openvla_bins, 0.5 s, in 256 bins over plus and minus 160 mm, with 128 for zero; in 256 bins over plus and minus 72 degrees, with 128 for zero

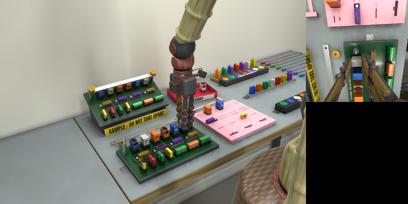R 112 69 999, 6 89 46, 50 37 -78, 29. Base. Camera 589, -6 -89 -46

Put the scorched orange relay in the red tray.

128 121 125 128 128 128 70 128 128 128
